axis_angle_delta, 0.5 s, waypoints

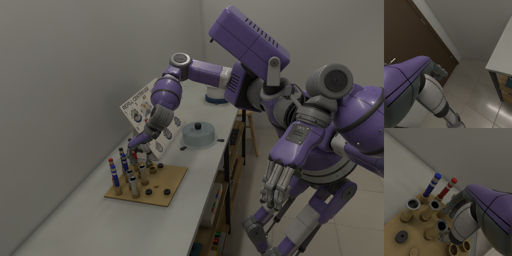R 569 -175 114, 0 0 -100, 88 -48 0, 36, tips 15 21 124, 24 72 125, 6 72 125, -10 40 66. L 330 400 340, 0 0 -100, -92 -39 0, 96, tips 15 12 123, 21 -106 124, 4 -106 125, -13 -107 122. Base. Camera 634 806 731, -25 -86 -45, -95 31 -7

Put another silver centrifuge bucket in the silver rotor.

right position: 0.0 -0.1 -1.9; rotation: 0.37 -0.93 -0.06 0.1; gripper: 3.6; thumb: 0.0 0.1 0.0; middle: 0.0 0.0 0.0; ring: 0.0 0.0 0.0
left position: 0.0 0.0 0.0
base: 0.0 0.0 0.0
